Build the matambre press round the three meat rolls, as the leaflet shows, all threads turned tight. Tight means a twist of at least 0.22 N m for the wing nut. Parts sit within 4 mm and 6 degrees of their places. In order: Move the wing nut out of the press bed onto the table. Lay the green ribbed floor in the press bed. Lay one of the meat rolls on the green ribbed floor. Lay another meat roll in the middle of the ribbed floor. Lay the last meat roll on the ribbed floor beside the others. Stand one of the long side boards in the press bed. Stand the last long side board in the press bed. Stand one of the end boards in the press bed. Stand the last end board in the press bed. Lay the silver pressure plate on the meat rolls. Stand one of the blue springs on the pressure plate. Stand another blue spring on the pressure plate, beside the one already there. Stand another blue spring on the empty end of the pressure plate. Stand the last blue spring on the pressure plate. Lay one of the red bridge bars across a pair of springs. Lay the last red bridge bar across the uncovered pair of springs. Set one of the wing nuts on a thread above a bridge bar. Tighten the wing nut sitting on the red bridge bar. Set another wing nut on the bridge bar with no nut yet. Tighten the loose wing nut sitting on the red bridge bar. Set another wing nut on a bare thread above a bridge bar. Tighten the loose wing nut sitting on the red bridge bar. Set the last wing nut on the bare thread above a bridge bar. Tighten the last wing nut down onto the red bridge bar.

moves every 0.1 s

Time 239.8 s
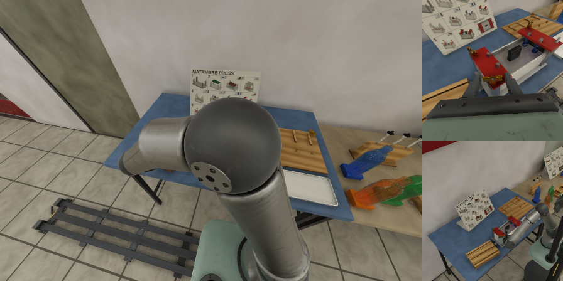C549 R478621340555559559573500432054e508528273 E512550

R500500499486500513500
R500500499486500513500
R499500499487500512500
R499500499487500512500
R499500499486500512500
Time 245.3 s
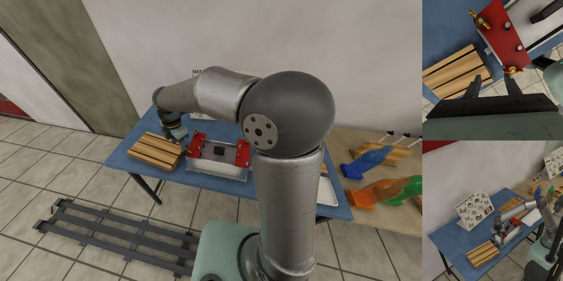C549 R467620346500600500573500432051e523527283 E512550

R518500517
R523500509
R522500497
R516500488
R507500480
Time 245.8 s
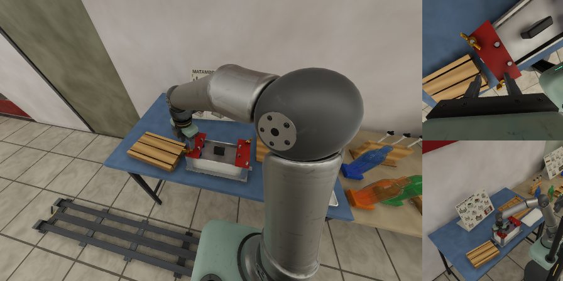C549 R477620346500600500573500431050e527525281 E512550

R497500477
R486500479
R478500485
R477500497
R481500508
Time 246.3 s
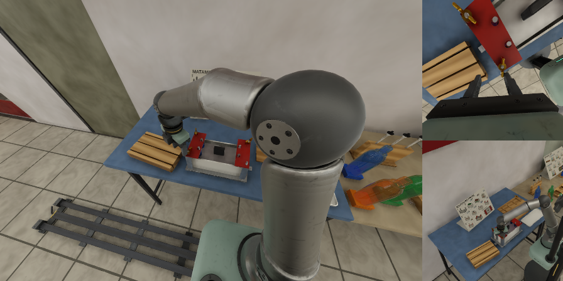C549 R468620339501600500573500432051e525524278 E512550

R490500517
R499500522
R510500523
R518500519
R522500509
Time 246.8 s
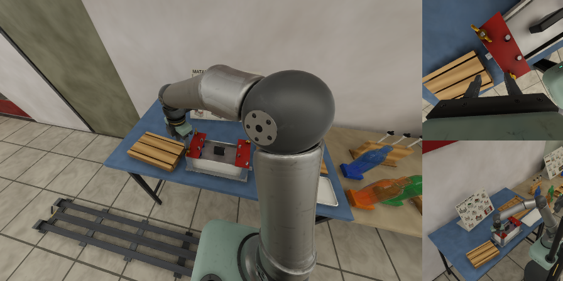C549 R472620349500600500573500431051e524527284 E512550

R522500498
R515500486
R510500480
R509500482
R510500487
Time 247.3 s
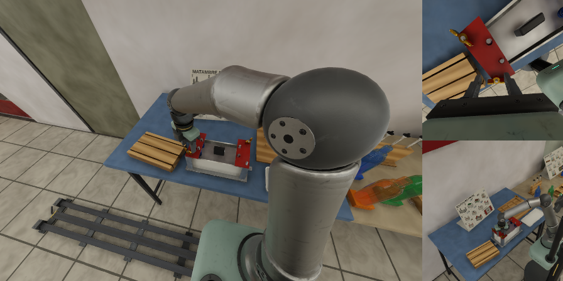C549 R479620342500600500573500431051e528523277 E512550

R503500490
R494499490
R493500493
hold
hold
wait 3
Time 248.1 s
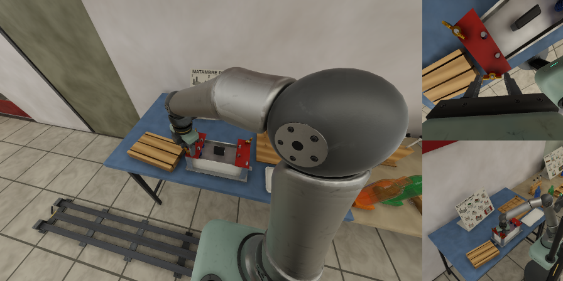C549 R477620338500600500573500431051e529523275 E512550

R499504500
R499508500500500500460
R500506500500500500460
R500502500500500500460
R501501500500500500490
R501501500500500500490
R501501500500500500490
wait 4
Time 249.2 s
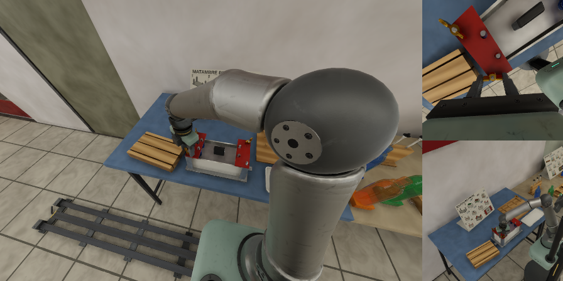C549 R477622338500600500573500431043e529523276 E512550

R501501500500516500500
R501501500500531500500
R501501500500532500500
R501501500500525500500
R501501500500518500500
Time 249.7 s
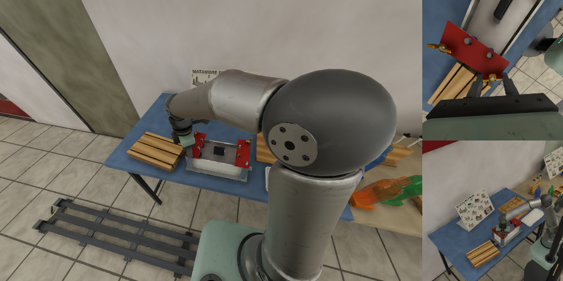C549 R477622338500600500540500408043e528523275 E512550

R501501500500513500500
R501501500500508500500
hold
hold
R501501500500502500511
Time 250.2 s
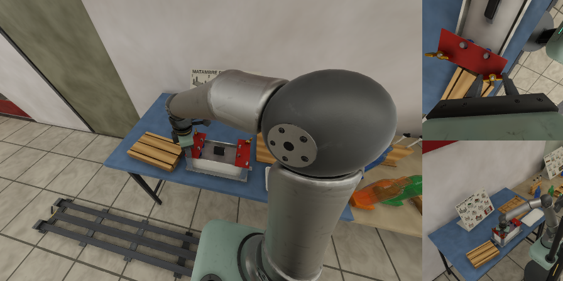C549 R477622338500600500530500405043e527523275 E512550

hold
hold
hold
hold
hold
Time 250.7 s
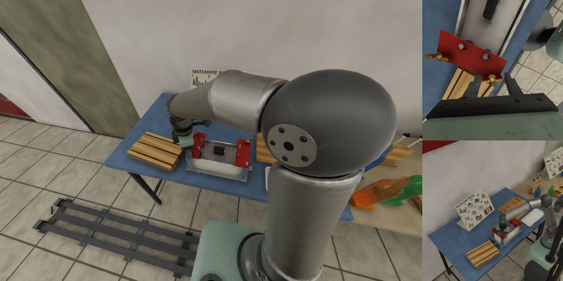C549 R477622338500600500529500404054e527523275 E512550

R500487500
R503475501500500500509
R517474505500499499500
R533480511501498499510
R544490514501497499500
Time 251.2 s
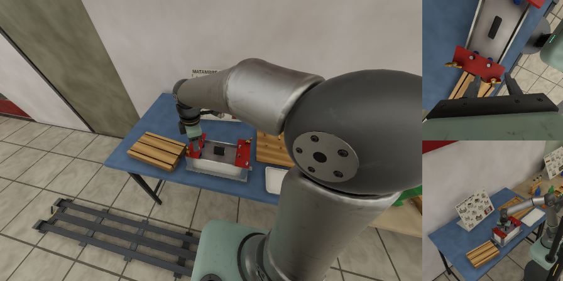C549 R487612342501600501531501405054e532521270 E512550

R549497515501497498500
R551500517501497498500
R551500516501496498500
R551500516501496498500
R551500516501496498500
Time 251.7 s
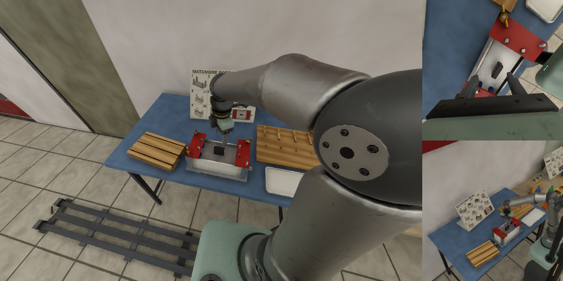C549 R515611350504600503537501407064e538520268 E512550

R551500516501497498500
R550500516501497498500
R550500517501497498500
R551500517501497498500
R551500516501496498500
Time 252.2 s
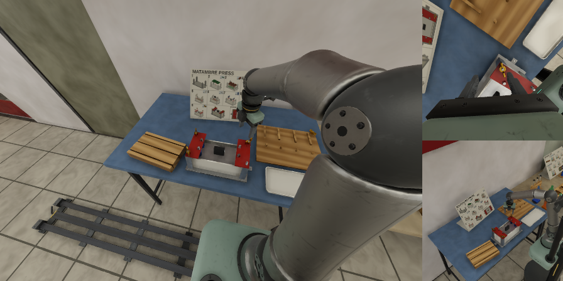C549 R543611359507600505543501410064e542520271 E512550

R550500516501496498500
R550500516501497497500
R551501516501497497500
R551500517502496498500
R551500517502496498500
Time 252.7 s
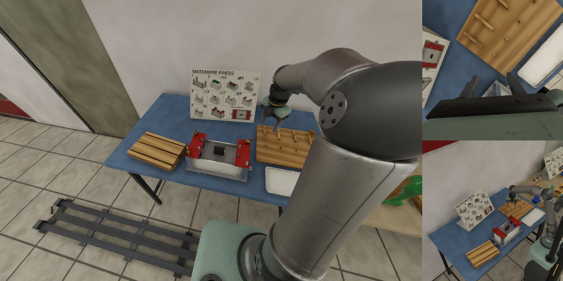C549 R572611368510599508550502413064e547523279 E512550

R550500516501497498500
R550500516501497498500
R551500516501496498500
R551500516501496498500
R550500516501497498500
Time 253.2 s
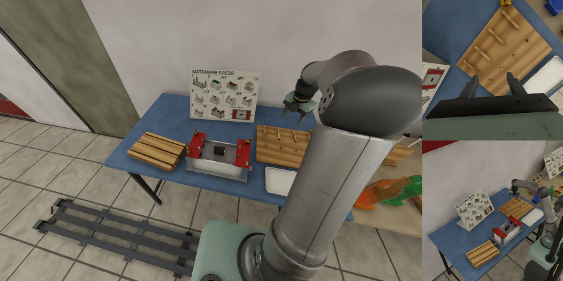C549 R600611377513599509556501417064e555528291 E512550

R550500516502497498500
R550500516502497498500
R550501516501496498500
R550506517501496498500
R549513516502497498500
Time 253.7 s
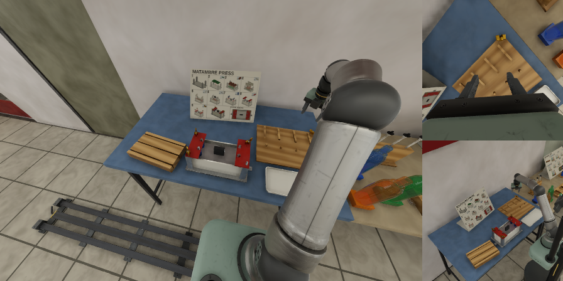C549 R627613386515598512561501421064e569539302 E512550

R546520515502496498500
R542527514501496497500
R539533513501497497500
R535537512502497498500
R530536510502497498500
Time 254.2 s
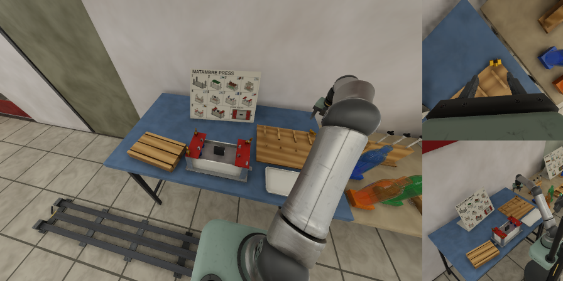C549 R649630392517597515566500425064e583555312 E512550

R523533508501497499500
R512525506
R506517502501500499500
R501508501
hold
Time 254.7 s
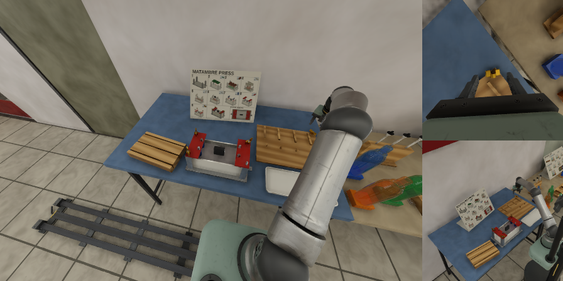C549 R654640394518597517568500426064e589563316 E512550

hold
hold
hold
R501509501
R502518502
R503523503
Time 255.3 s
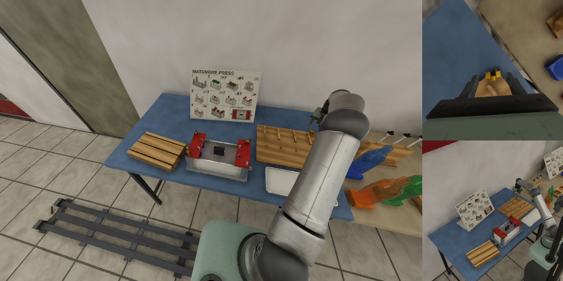C549 R655645395518597517568500426064e589565317 E512550

R502523502
R502520501
R501514501
R501506501
hold
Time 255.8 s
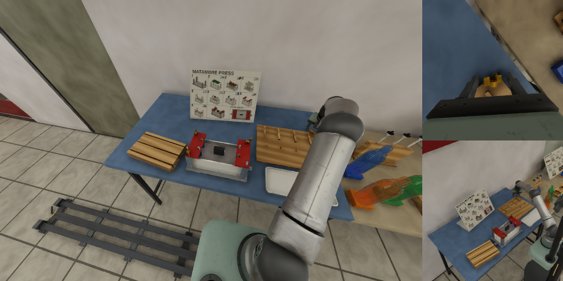C549 R656653396518597517568500426064e591569318 E512550

R500501500
R500500500500500500460
R500500500500500500460
R500500500500500500460
R500500500500500500490
R500500500500500500490
R500500500500500500490
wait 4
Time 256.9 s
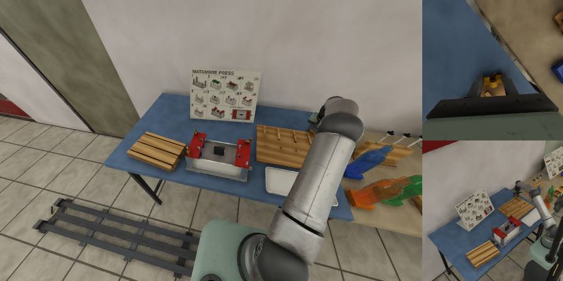C549 R656653396518597517568500426042e591569318 E512550

R497488499
R491478498
R474480498
R457491498
R449496498
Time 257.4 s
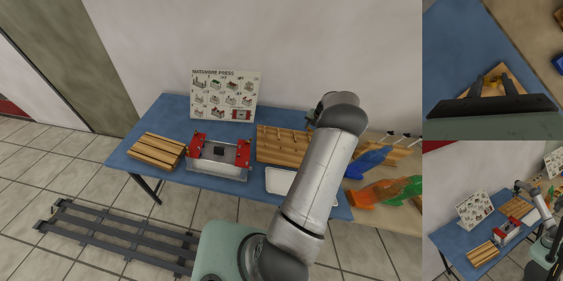C549 R645646395519597517568500426042e583559316 E512550

R448498498
R448500499
R448500499
R449500499
R448500499
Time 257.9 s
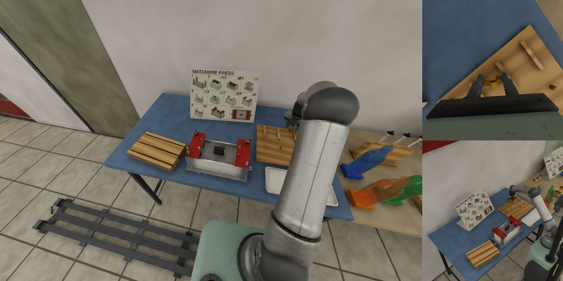C549 R616645394519597517568500426042e566547314 E512550

R448500499
R449500499
R449499499
R448500499
R448500499
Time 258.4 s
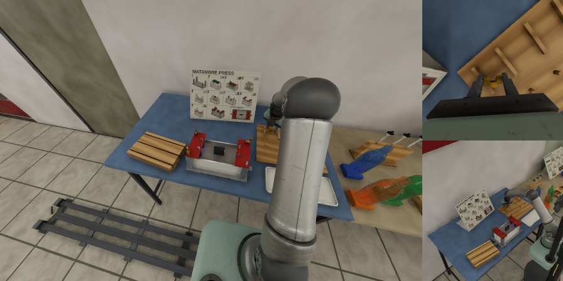C549 R587645394519597517568500426042e551542311 E512550

R448500499
R448500499
R448502499
R450506499
R454510499
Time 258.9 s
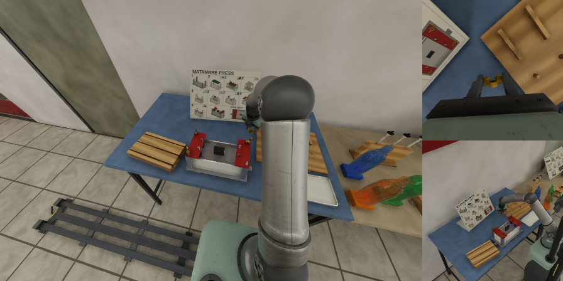C549 R559647394519597517568500426042e537540309 E512550

R465514500
R477517500
R488517499
R495513500
R499507500
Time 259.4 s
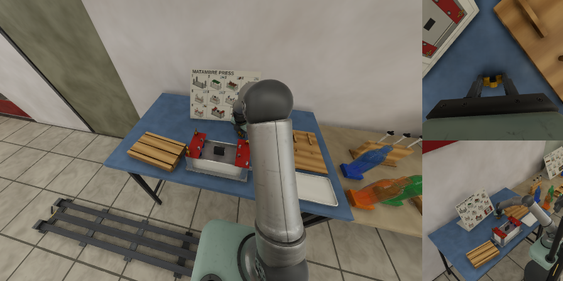C549 R547655393519597517568500426042e530543312 E512550

hold
hold
R500500500500500500514
R500500500
hold
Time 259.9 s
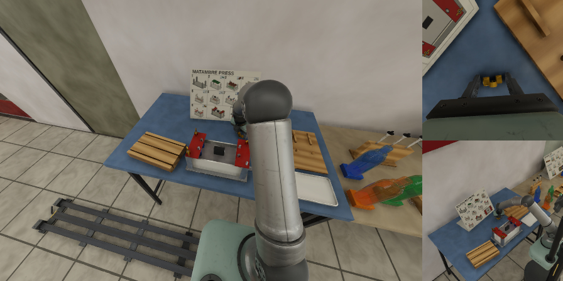C549 R547655393518597517568500426056e530543312 E512550

hold
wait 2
R500488500
R500477500499500501503
R501475500497500503500
R502481502494500506504
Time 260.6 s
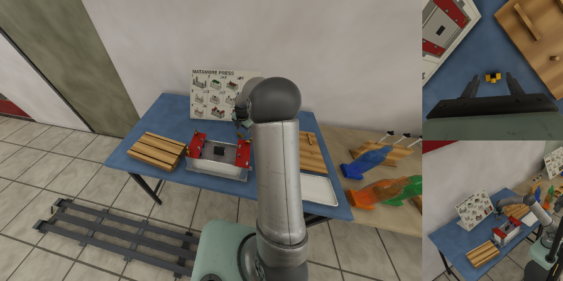C549 R548647393515598514568500426063e532541309 E512550

R502486502490500510500
R501490501488499513503
R501492501487499514500
R501492501487500514500
R501493501487500514500
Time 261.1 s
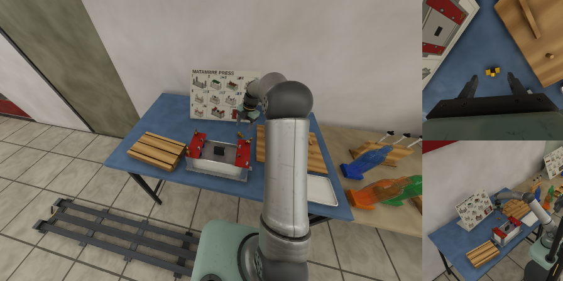C549 R548641394491599491568500427066e544546316 E512550

R501493501488500513500
R500495501488500513500
R499498500488500513500
R500505499492500508500
R500510499
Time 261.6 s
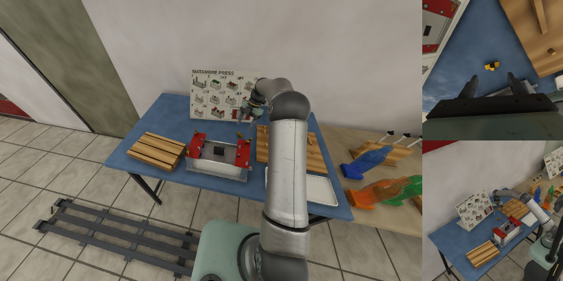C549 R548641394472592473568500427066e552557325 E512550

R499508499
hold
hold
hold
hold
R499509499
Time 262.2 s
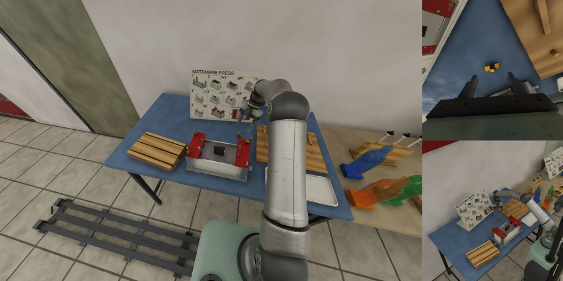C549 R548642394472592474568500427066e553557325 E512550

R497518498
R496523497500499500500
R497523497
R498520497
R498514498
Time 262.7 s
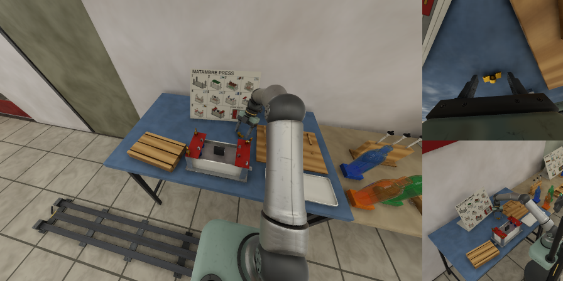C549 R547654393473592473569500427066e552560327 E512550

R498507499
hold
R500500500
R500500500500500500460
R500500500500500500460
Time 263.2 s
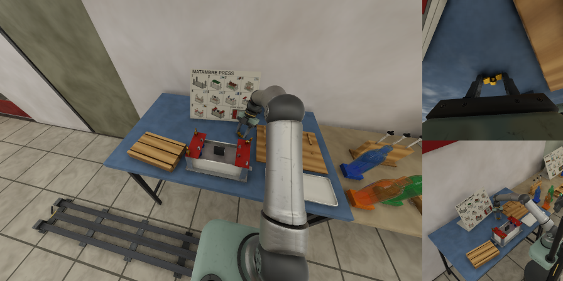C549 R546655392472592473569500428042e552561327 E512550

R500500500500500500460
R500500500500500500490
R500500500500500500490
R500500500500500500490
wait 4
R502487501
R503474502501501499500
R503466500503503494500
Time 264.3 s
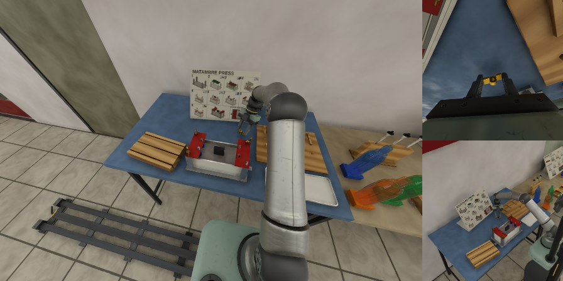C549 R547647393474593475568499427042e552558326 E512550

R502464497505504488500
R502461494506506485500
R502461493506506484500
R502463492506506483500
R501464491507506483500
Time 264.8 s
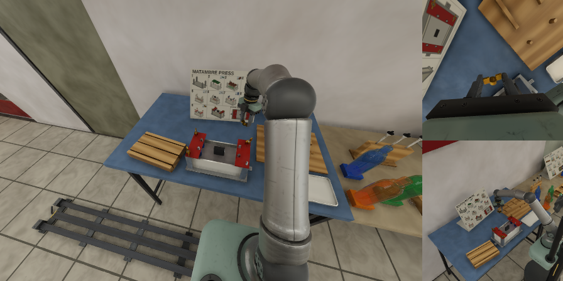C549 R548627389500599488558490419042e542542312 E512550

R501466489507506484500
R501470486506506484500
R500475482506506484500
R498479478507506483500
R497484474507506483500
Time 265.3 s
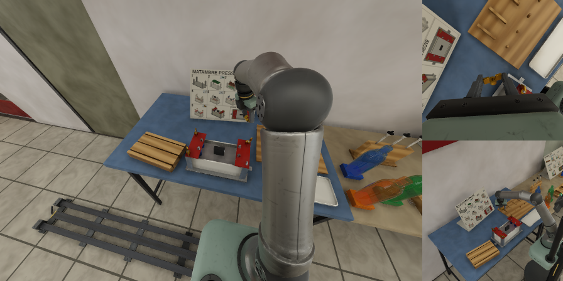C549 R548612380530595499544486411042e532531295 E512550

R496488470506507484500
R496492466506507484500
R495496464507506483500
R495497462507506483500
R494497461506507483500
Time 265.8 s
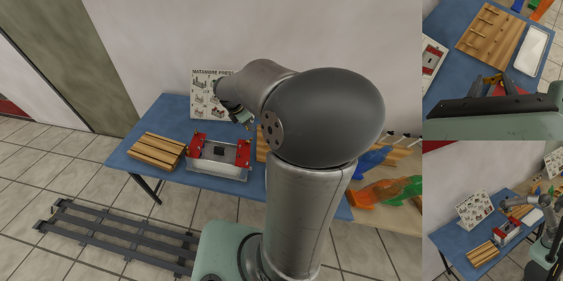C549 R545609360558581506528487405042e528524278 E512550

R494497461506507484500
R494498462506506484500
R494497461506506483500
R493497461506507483500
R493499461507507484500
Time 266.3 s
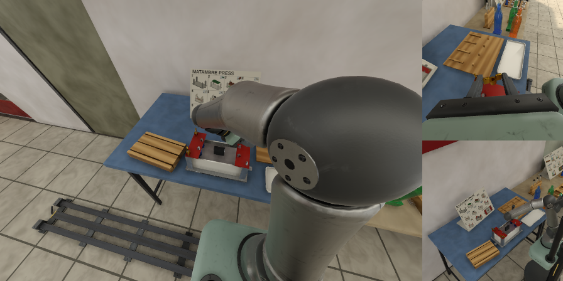C549 R542607339581558506513493401042e527521269 E512550

R494503462507507484500
R494510466506507484500
R494516471505506486500
R496517482502504492500
R499515493
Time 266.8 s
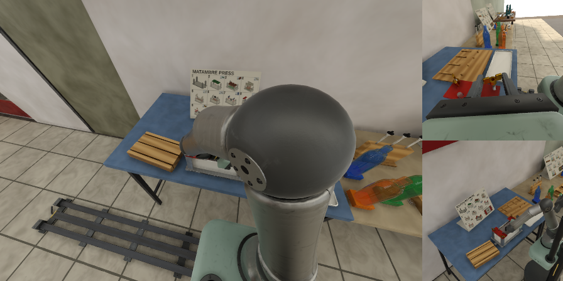C549 R539614324592538503503500400042e518524271 E512550

R500509499500501500500
hold
R500500500
hold
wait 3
R500503500
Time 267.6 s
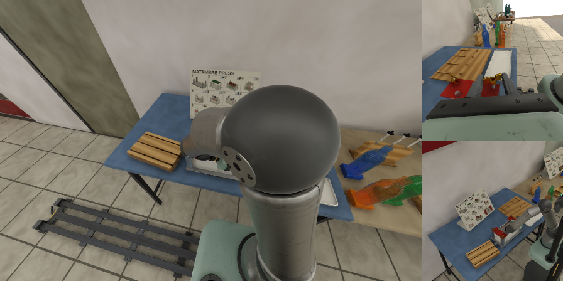C549 R539615324592538502503500400042e516525272 E512550

R500506501500499500500
R500507501
R500505500
R500503500
hold
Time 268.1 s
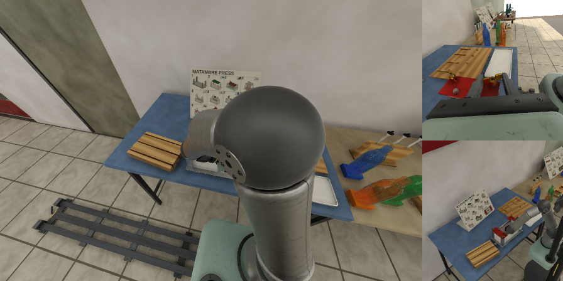C549 R539618324592538503503500400042e515526273 E512550

hold
hold
R500502500
R500503500
R500503500
R500503500500500500512
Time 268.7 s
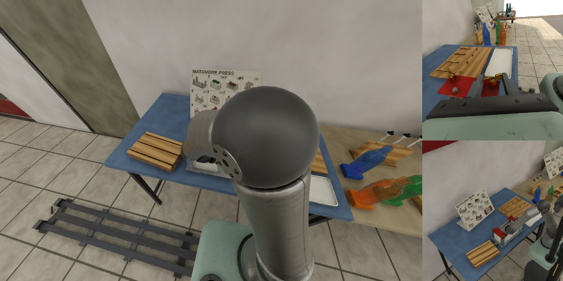C549 R539619324592538503503500400042e514526274 E512550

hold
hold
hold
R500500500500500501500
R500500500499499506500
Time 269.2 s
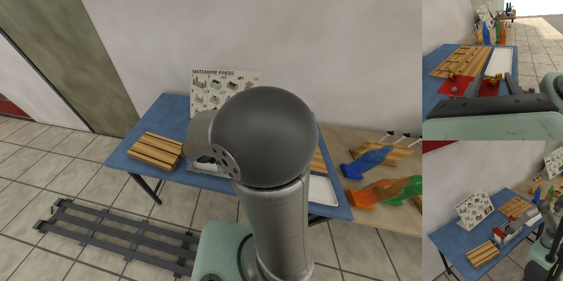C549 R539620324592540503504500400054e514526274 E512550

R500501500497497512500
R501501500497496516500
R500501500497496517500
R500501500496496518500
R499501500496496518500
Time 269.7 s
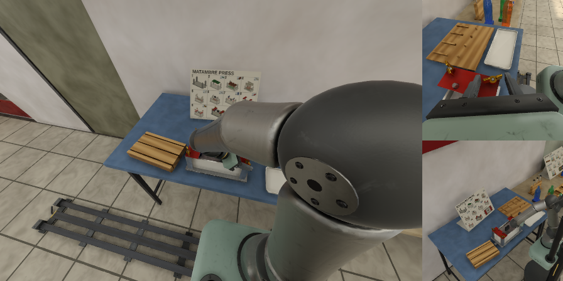C549 R539620324575566506512496401054e528520265 E512550

R499501500497496518500
R499501500497496519500
R500501500496495519500
R499500500496495518500
R499500500497496518500
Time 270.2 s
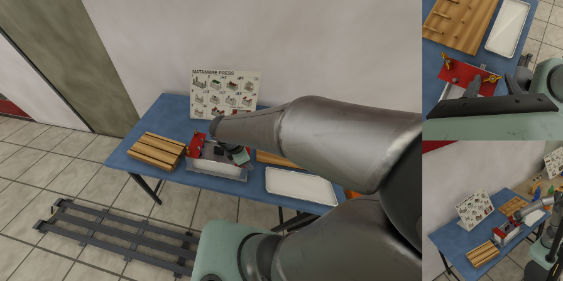C549 R539621325547588506522495403054e542518254 E512550

R499499500497496518500
R499499500496496518500
R499500500496496518500
R499499500497496518500
R499499500497496518500
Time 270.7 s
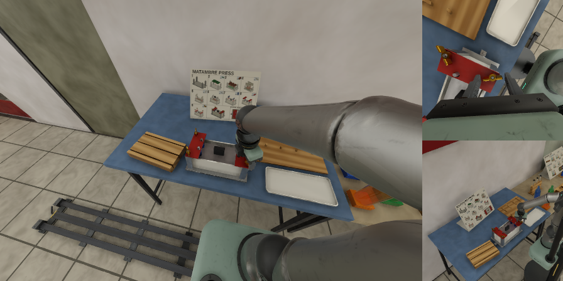C549 R538620324514599503531498405054e550518247 E512550

R500499500497496515500
R500499500498497511500
R499499500499499506500
hold
hold
R500500499
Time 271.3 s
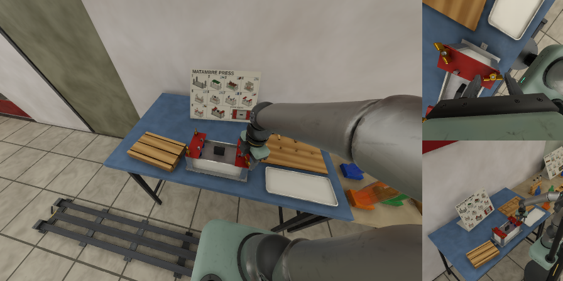C549 R538620324500600500534500406054e552518246 E512550

hold
hold
R492500497500502500497
R486500494500503500500
R491500491
R502500491500501500500
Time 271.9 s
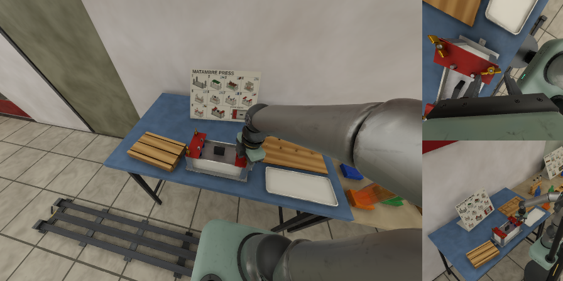C549 R534620322500600500531500405051e553518244 E512550

R516500497
R525500503
R526500500e507501497
R522500492
R512500484
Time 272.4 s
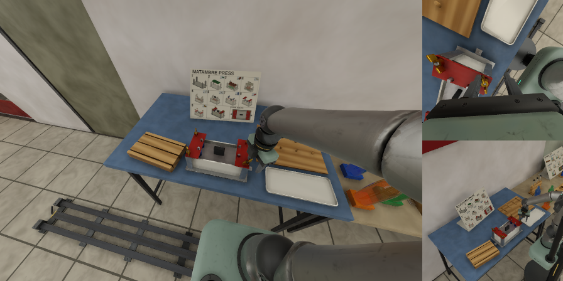C549 R545620320500600500531501405052e557519241 E512550

R502500480
R490500480
R481500485
R476500495
R476500503
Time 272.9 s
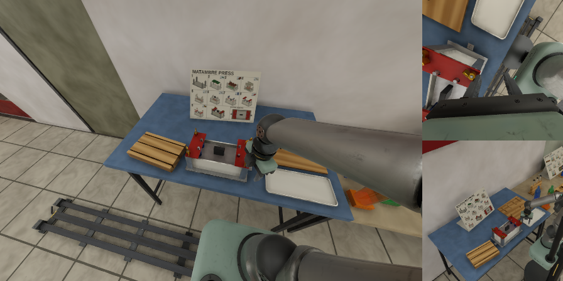C549 R539620312500600501530500405051e560520234 E512550

R483500513
R493500519
R504500521
R515500518
R522500510
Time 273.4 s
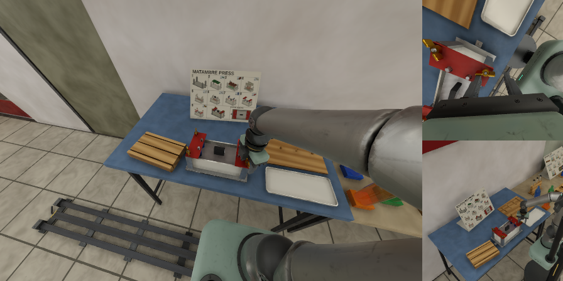C549 R538620321500600500531500405051e554518243 E512550

R525500502500500500500
R520500491
R512500484e515503483
R501500480e516504481
R491500480e513504483
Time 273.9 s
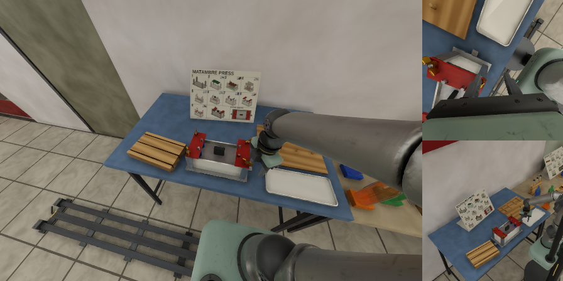C549 R545620316500600500531501405051e559519237 E512550

R481500485
R476500493
R477500503
R482500513
R493500519
